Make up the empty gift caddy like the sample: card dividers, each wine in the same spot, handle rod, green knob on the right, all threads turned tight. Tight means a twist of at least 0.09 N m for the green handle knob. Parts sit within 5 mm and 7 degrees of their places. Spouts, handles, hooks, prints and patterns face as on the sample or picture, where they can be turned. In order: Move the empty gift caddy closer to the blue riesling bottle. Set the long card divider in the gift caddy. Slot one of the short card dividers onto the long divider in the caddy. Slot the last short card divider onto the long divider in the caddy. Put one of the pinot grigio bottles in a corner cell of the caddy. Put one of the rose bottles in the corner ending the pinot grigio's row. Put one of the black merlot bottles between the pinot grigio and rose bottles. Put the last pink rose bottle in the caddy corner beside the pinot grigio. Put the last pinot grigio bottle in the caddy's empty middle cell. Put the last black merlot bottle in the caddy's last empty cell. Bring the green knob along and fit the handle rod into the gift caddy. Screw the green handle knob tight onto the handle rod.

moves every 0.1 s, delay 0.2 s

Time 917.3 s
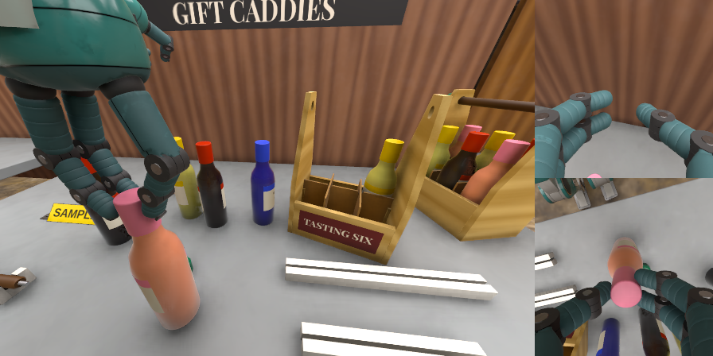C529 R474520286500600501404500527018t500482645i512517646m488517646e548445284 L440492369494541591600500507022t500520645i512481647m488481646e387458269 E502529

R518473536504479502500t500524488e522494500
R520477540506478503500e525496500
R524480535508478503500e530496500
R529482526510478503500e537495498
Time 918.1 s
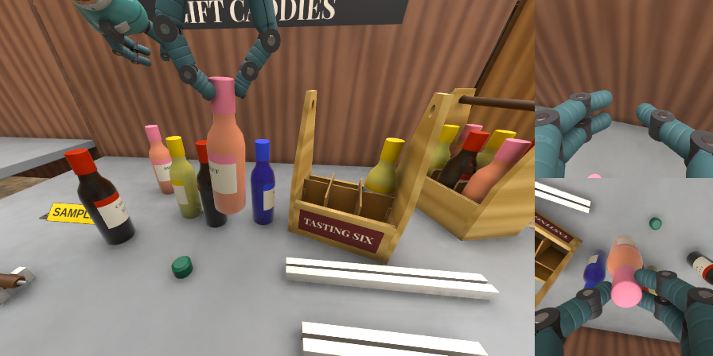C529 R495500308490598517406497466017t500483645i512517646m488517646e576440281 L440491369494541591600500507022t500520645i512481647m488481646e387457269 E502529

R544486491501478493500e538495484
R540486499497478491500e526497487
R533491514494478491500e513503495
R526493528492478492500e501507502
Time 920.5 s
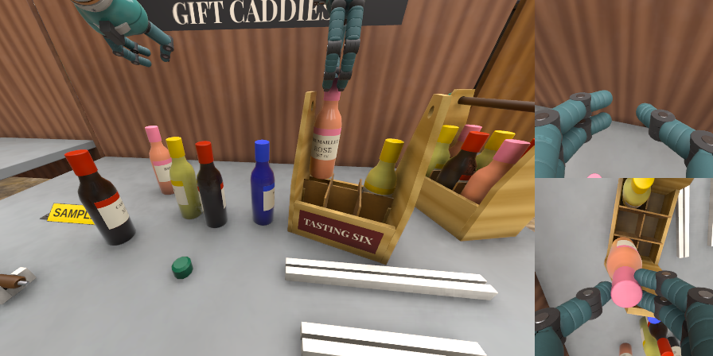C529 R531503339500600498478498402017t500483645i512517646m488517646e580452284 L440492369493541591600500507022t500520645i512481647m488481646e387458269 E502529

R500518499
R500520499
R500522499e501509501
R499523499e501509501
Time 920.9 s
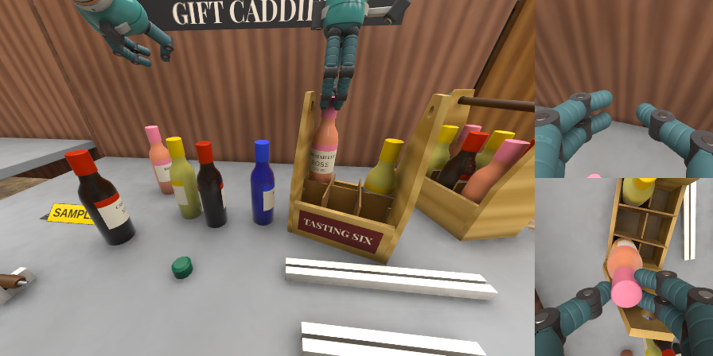C529 R531512340500600498478498403017t500483645i512517646m488517646e581456285 L440492369494541591600500507022t500520645i512481647m488481646e387458269 E502529

R499520499e500509502
R500518499e500509502
R500511500e500505501
R500508500e500504501
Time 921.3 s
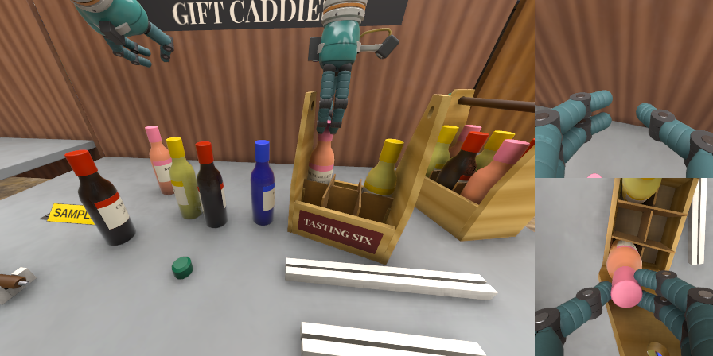C529 R531522339500600498478498403017t500483645i512517646m488517646e581460285 L440492369493541591600500507022t500520645i512481647m488481646e387458269 E502529

R500505499e500503501
R500501500e500501500
R500501500e499501500
Re499501500
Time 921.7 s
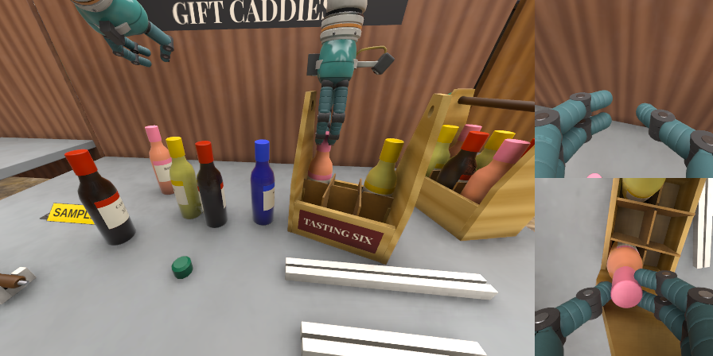C529 R531525340500600498478499403017t500483645i512517646m488517646e581462285 L440491369494541591600500507022t500520645i512481647m488481646e387457269 E502529

hold
hold
R500498500
hold
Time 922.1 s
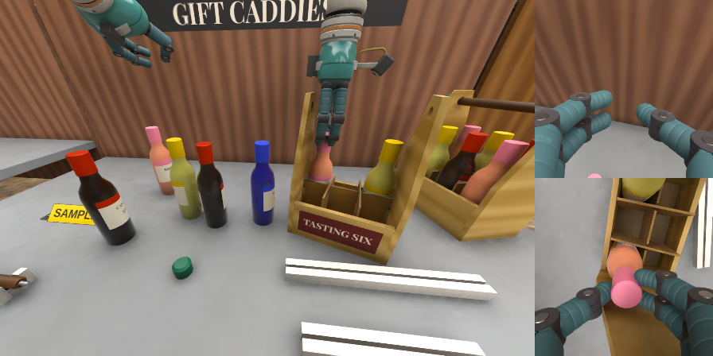C529 R531525340500600498478498403017t500483644i512517646m488517646e581462285 L440492369493541591600500507022t500520645i512481647m488481646e387458269 E502529

hold
hold
hold
hold
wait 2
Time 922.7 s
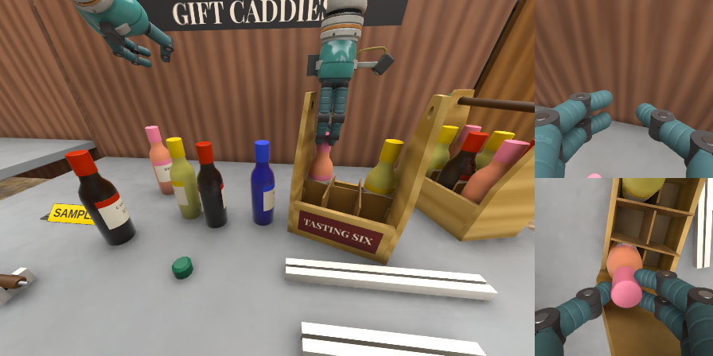C529 R531525340500600498478499403018t500483645i512518646m488517646e581462285 L440492369493541591600500507022t500520645i512481647m488481646e387458269 E502529

R500500500t500517493i500486494m500485494
Rt500505499i500496499m500495499
Rt500499500i500501500m500501500
Rt500498500i500502500m500502500
Rt500497500i500503500m500503500
Rt500496500i500504500m500505500
Rt500494500i500506500m500506500
Rt500496500i500505500
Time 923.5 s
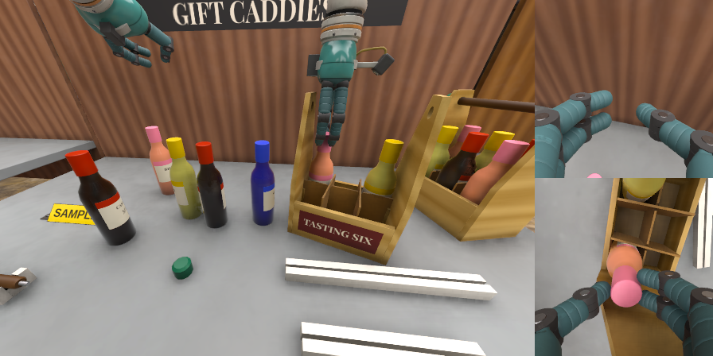C529 R531525340500600498478498403026t500478645i512521646m488521647e581462285 L440492369493541591600500507022t500520645i512481647m488481646e387458269 E502529

Ri500503500m500502500
Rt500499500i500501500
Ri500499500
R500498500
R500495500
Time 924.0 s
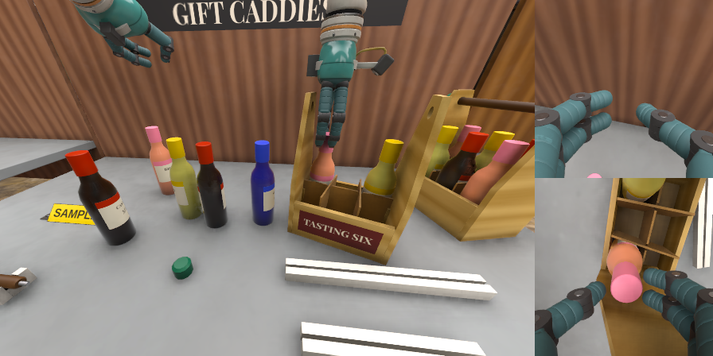C529 R531525340500600498478498403034t500474645i512526646m488525647e581462285 L440492369494541591600500507022t500520645i512481647m488481646e387458269 E502529

R500487500
R500481500
R500479500
R500481500
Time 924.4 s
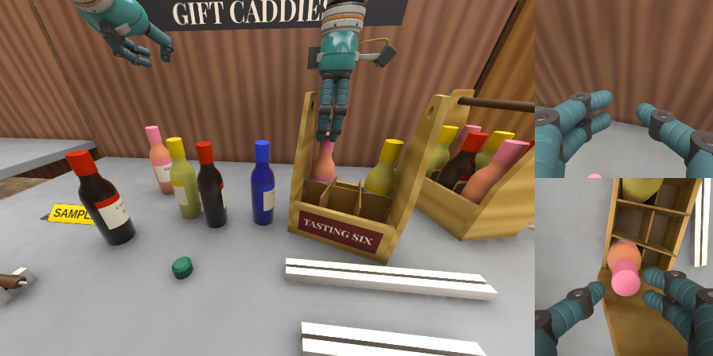C529 R531520339500600498478499403034t500474645i512525646m488525647e581460285 L440492369494541591600500507022t500520645i512481647m488481646e387458269 E502529

R500485501
R500491500
hold
hold
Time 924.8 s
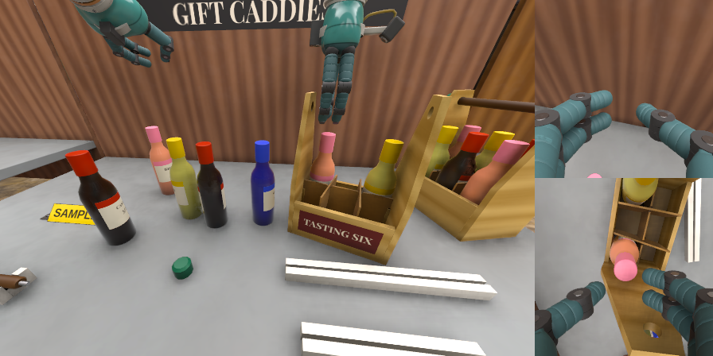C529 R531513339500600498478498403034t500474645i512525646m488525647e581457285 L440492369493541591600500507022t500520645i512481647m488481646e387458269 E502529

R500499500t500499500i500501500m500501500
R500496496t500490500i500509500m500509500
R499492491t500489500i500512500m500511500
R498484483t500491500
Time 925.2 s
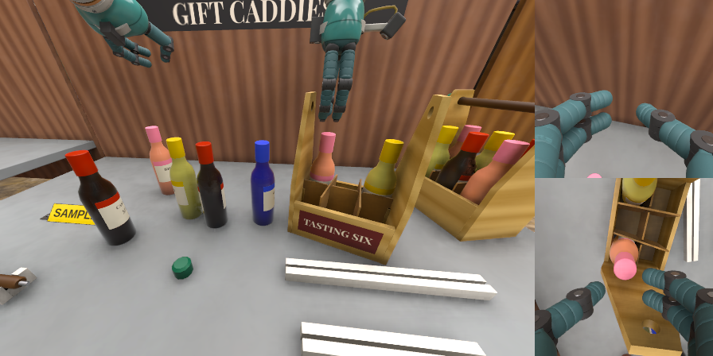C529 R531513339500600498478498403038t500471645i512527646m488527647e581456285 L440492369494541591600500507022t500520645i512481647m488481646e387458269 E502529

R498476475i500505500e513483493
R497471469501501501500e517479490
R496470467503503502500
R495474472507507504500m500501500
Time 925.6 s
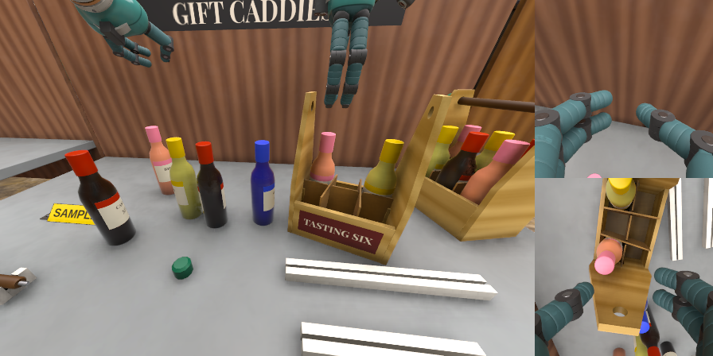C529 R530503329500600500477500403056t500463645i512536646m488535647e587450281 L440492369494541591600500507022t500520645i512481647m488481646e387458269 E502529

R493480479511512506500
R491489488515518510500
R489495496518522513500
R488500499517524516500
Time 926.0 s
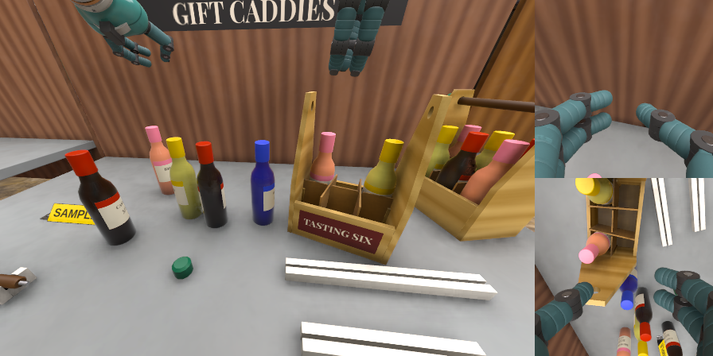C529 R527494320492598518460513409056t500463645i512536646m488536647e597444275 L440492369494541591600500507022t500520645i512481647m488481646e387458269 E502529

R488501500514524517500
R488501501510524517500e508501495
R487501502507524517500
R487500502502524516500
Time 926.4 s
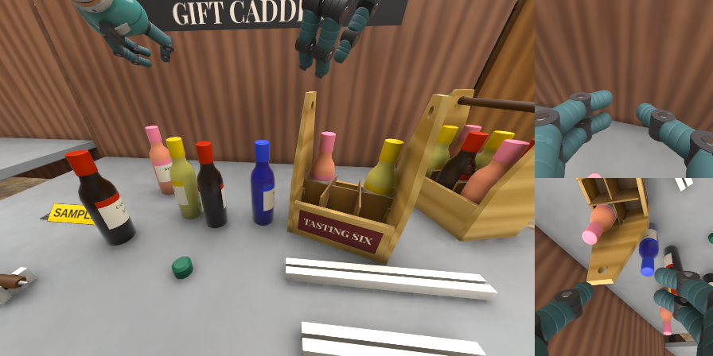C529 R521494321481588544427517434056t500463645i512536646m488536647e603445272 L440492369494541591600500507022t500520645i512481647m488481646e387458269 E502529

R487501503498524514500
R487500503497524513500
R487500503496525512500
R487500503496525511500
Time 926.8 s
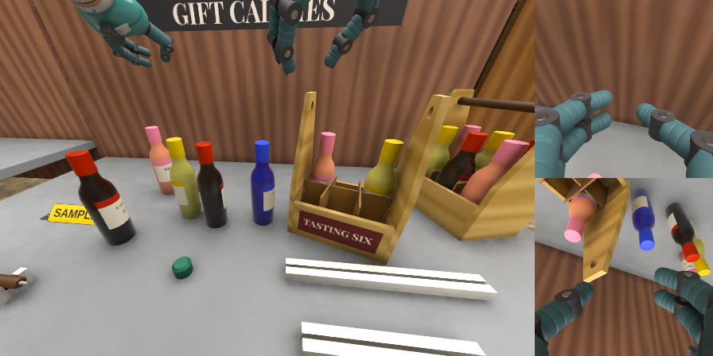C529 R515494322480583552406499465056t500463645i512536646m488536647e600446274 L440492369493541591600500507022t500520645i512481647m488481646e387458269 E502529

R486501503496525511500
R484504502495525511500e479500510
R482506501495524511500
R480509499494524512500
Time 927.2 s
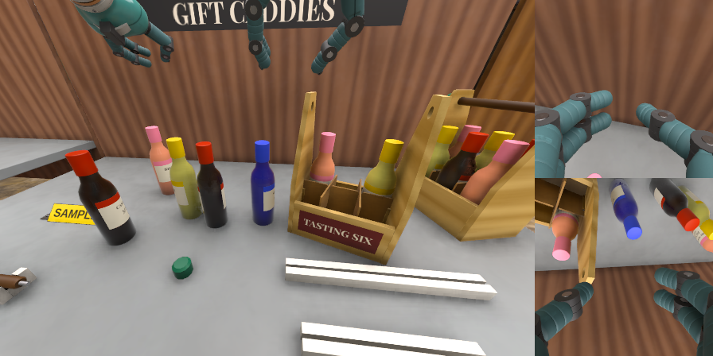C529 R509495323486584553402481503056t500463645i512536646m488536647e591447279 L440492369493541591600500507022t500520645i512481647m488481646e387458269 E502529

R479513498493524513500
R478514498491523513500
R477514499488522512500
R475514499483522509500
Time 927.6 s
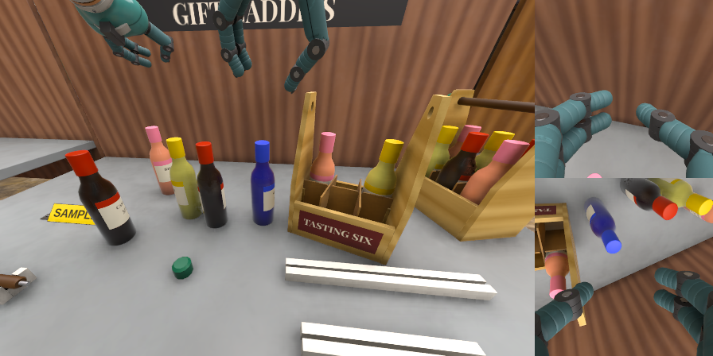C529 R500500323488587549415466540056t500463645i512536646m488536647e581451284 L440492369493541591600500507022t500520645i512481647m488481646e387458269 E502529

R474515499479522506500
R474515500477522504500
R475515502476522503500
R479512507477521505500
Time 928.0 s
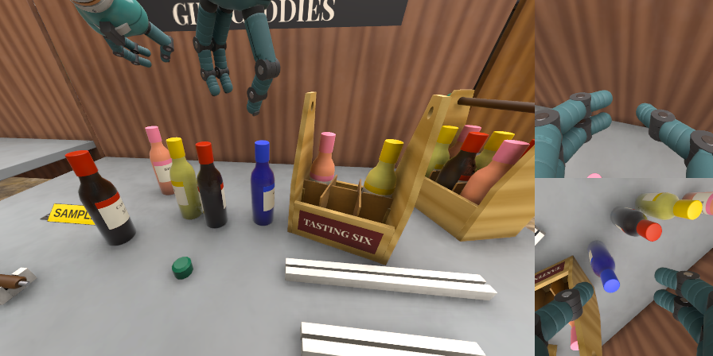C529 R489507322491597524438476575056t500463645i512536646m488536647e566457287 L440492369493541591600500507022t500520645i512481647m488481646e387458269 E502529

R484509512480520507500
R489507517484518510500
R493507519488516513500
R495508517493513513500
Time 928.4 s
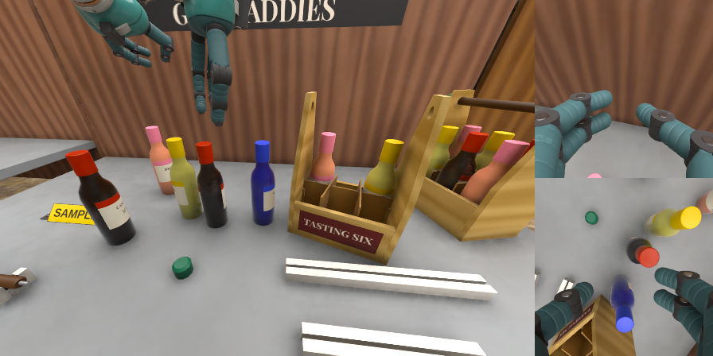C529 R481511325484599496465498594056t500463645i512536646m488536647e553463288 L440492369493541591600500507022t500520645i512481647m488481646e387458269 E502529

R496510513497509511500e508511501
R496510507499505507500
R497508503500503503500
R497505501500501501500
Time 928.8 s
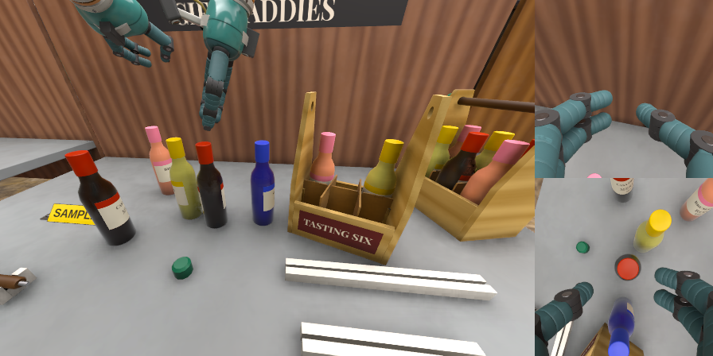C529 R479515331467594492479501598056t500463645i512536646m488536647e555469288 L440492369493541591600500507022t500520645i512481647m488481646e387458269 E502529

R499502500
hold
hold
R499506500t500504500i500496500m500496500
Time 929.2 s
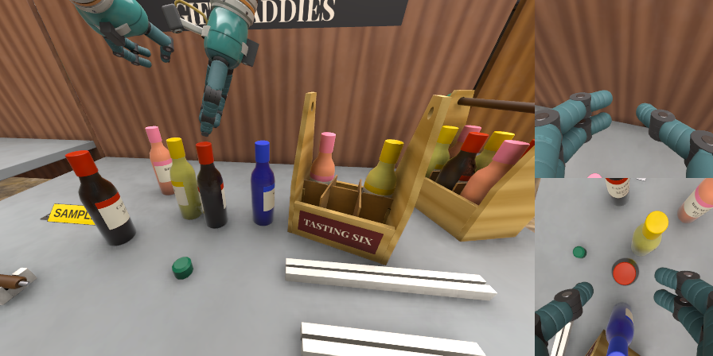C529 R478517331466594493480501598056t500463645i512536646m488536647e555470288 L440492369493541591600500507022t500520645i512481647m488481646e387458269 E502529

R497513499t500505500i500495500m500495500
R494519498t500505500i500495500m500495500
R493521498t500505500i500495500m500495500
R494518498500499500500t500505500i500495500m500494500
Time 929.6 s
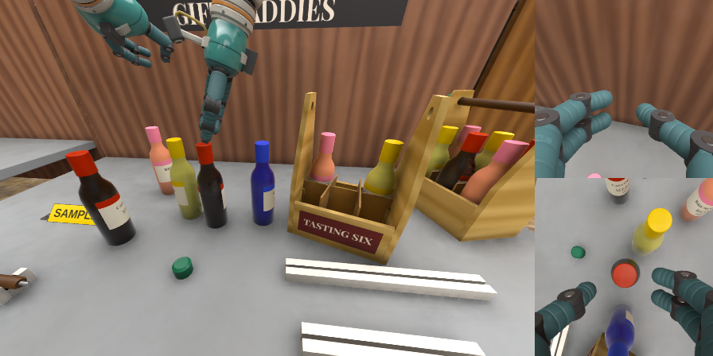C529 R477522331466594493480501598048t500467645i512532647m488532647e554472288 L440492369493541591600500507022t500520645i512481647m488481646e387458269 E502529

R496512499t500505500i500495500m500494500
Rt500505500i500495500m500494500
R500502500t500505500i500495500m500494500
Rt500505500i500495500m500494500
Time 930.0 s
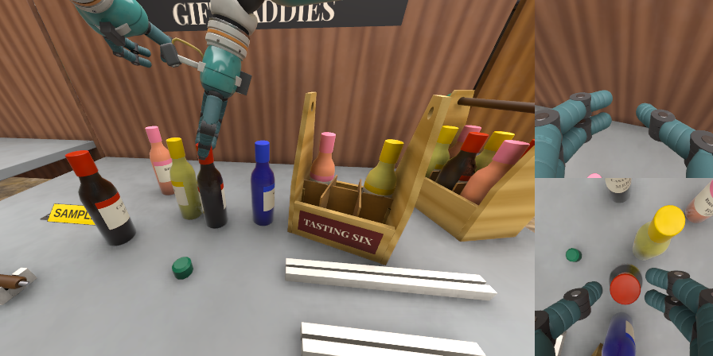C529 R475527330467594492479501598036t500473645i512527647m488526647e553476288 L440492369494541591600500507022t500520645i512481647m488481646e387458269 E502529

Rt500505500i500495500m500494500
Rt500505500i500495500m500494500
Rt500505500i500495500m500494500
Rt500505500i500495500m500499499
